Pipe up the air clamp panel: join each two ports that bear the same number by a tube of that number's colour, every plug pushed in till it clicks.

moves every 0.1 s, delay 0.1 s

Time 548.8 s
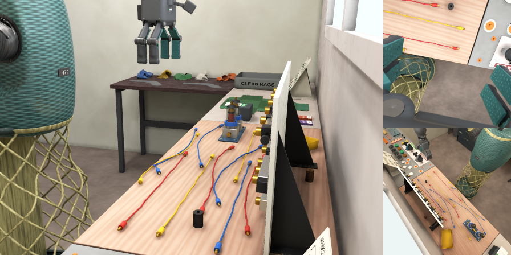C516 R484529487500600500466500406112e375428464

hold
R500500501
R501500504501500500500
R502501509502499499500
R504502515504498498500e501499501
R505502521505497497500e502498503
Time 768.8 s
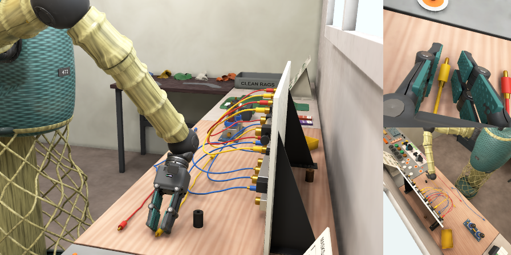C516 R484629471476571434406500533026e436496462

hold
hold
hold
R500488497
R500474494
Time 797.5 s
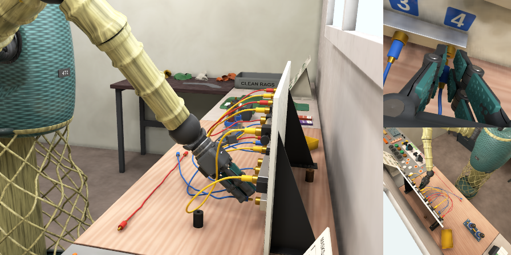C516 R539616492570569481474501404013e433483463

R507500499
R507500499
R509499498499500499500
R512499497
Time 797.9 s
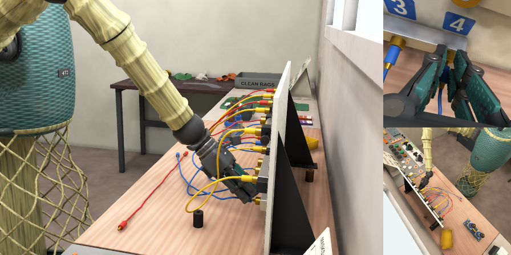C516 R541616491569570482474500404013e434483465

R514499496
R515499496
R518499495
R518499495
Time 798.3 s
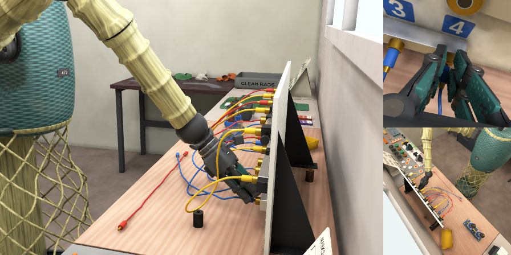C516 R542616491568571482474500404013e436482468

hold
hold
R520499496
R522499494
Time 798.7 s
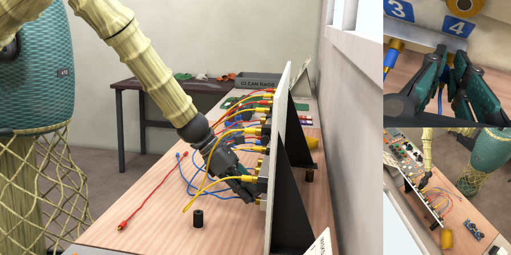C516 R542616491567572482474500403013e436481468

hold
hold
hold
R511499498
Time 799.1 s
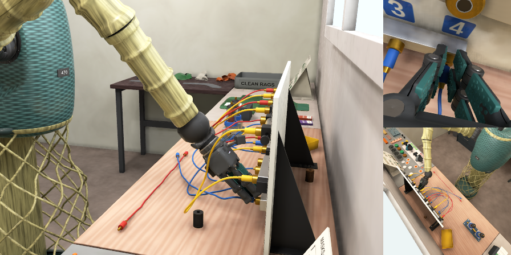C516 R542616491566573482474500403013e437481469

R502499501498500494513e490513482
R500499502
hold
hold
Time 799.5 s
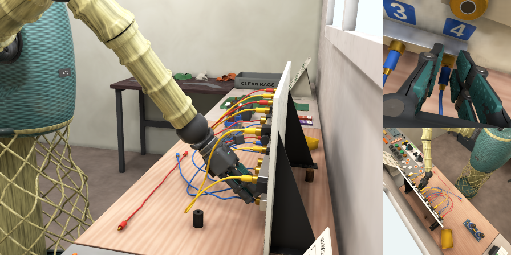C516 R543616491569570481474500403027e435483466

R498500500
R493502501501500500500
R489504503501500501500
R487504505
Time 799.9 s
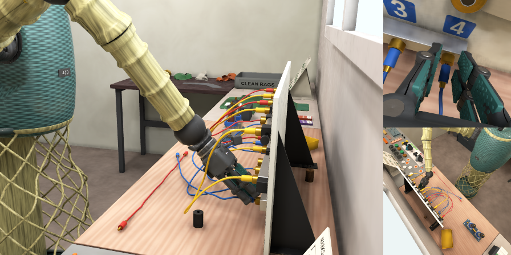C516 R542616491570569481474500403026e434484464

R488504505500500501500
R493502503
hold
R499500500
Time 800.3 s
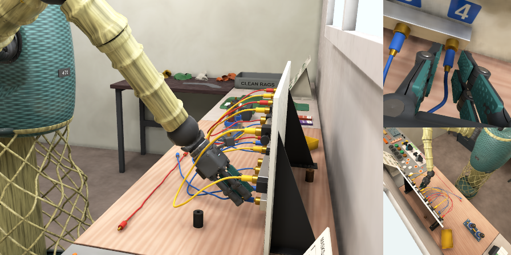C516 R537618493569570482474500403026e433484463

R500500500500500500474
R500500501
hold
hold
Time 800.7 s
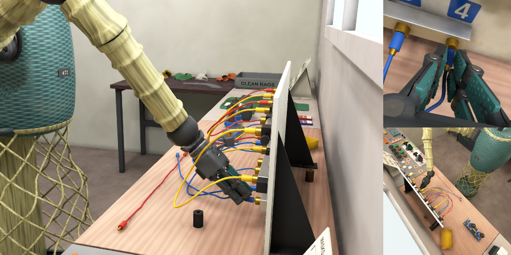C516 R536618492569570481474500403008e433484463

R500500501
R503500500
R507500499
R510500498
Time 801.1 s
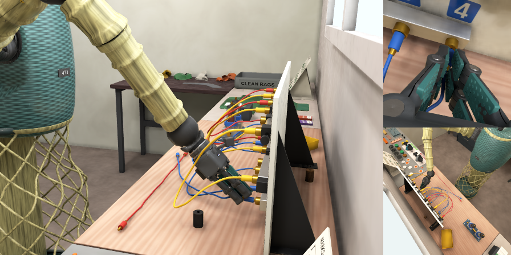C516 R537618492568571481474500404007e433484463

R513500497
R517500496
R520500495
R523500494
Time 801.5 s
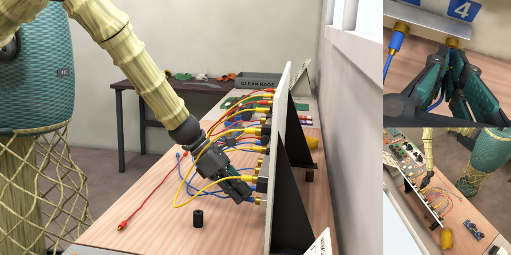C516 R537618492567572482474500403007e434482466

R527500494e505510501
Re504511499
hold
R523498495
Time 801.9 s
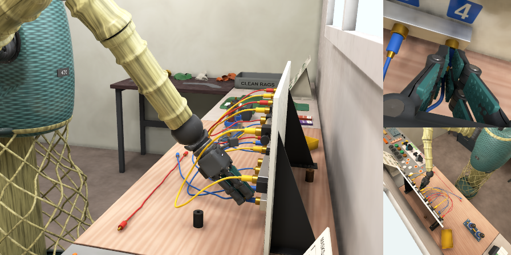C516 R538618492566573482474500404008e436482467

hold
R522498496
R516499497
R509499499
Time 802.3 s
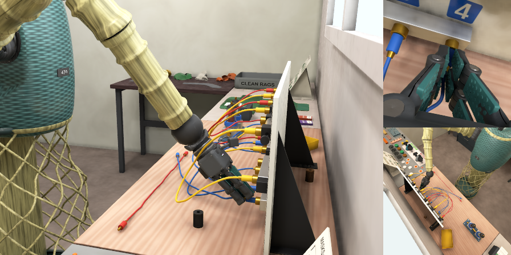C516 R538618492565573482474500404008e436482467

R504499501
R500499502
R500499503
R500499503
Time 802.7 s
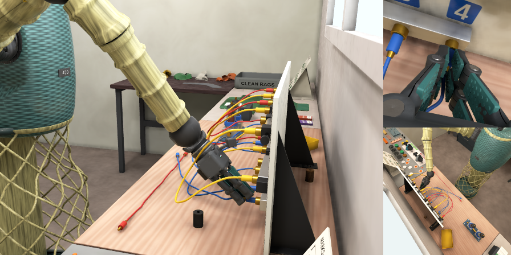C516 R538618492568571481474500404008e434483465

R500499503500499500500
Re498502497
hold
hold
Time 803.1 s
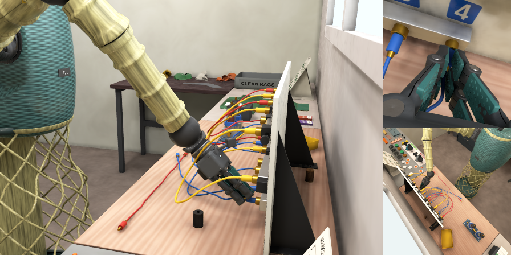C516 R538618492568571481474500403008e434484464

R500499501500500500500
hold
hold
hold
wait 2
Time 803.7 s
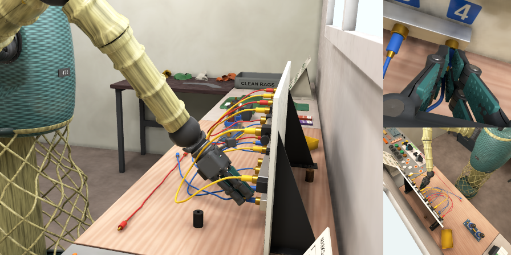C516 R538618492568571481474500404008e434484464

hold
hold
hold
R500500500500500500518
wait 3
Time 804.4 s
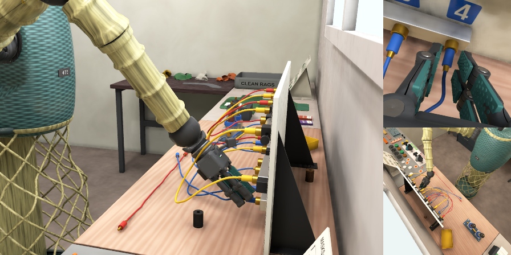C516 R538618492568571481474500404026e434484464

R495495502
R486486505
R478481508500499500500
R473480508500498500500
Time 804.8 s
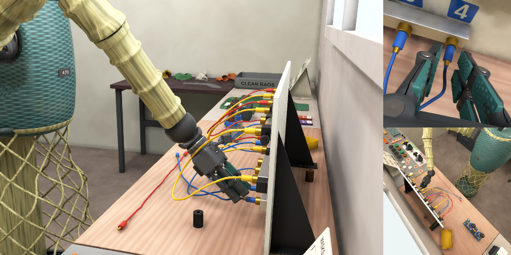C516 R535616493568571481474500404026e432482463

R471484508500495500500e478486486
R470487509500491500500e474490481
R471490513500488500500e475492482
R473492519500486500500e478496484
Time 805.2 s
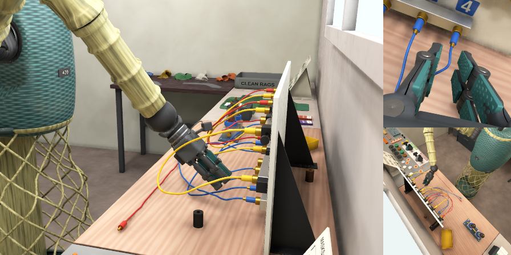C516 R521608498570570488484500401026e422475457

R476493524500486500500
R479495528500486500500
R482497530500485500500
R484497531500485500500
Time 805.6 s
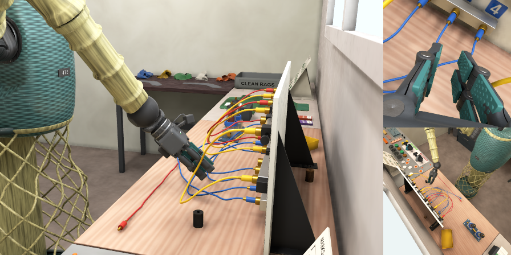C516 R510605509571570503505500400026e415473452

R485497532500485501500
R486497533500485501500
R486497533500485500500e498503497
R486498533501485500500
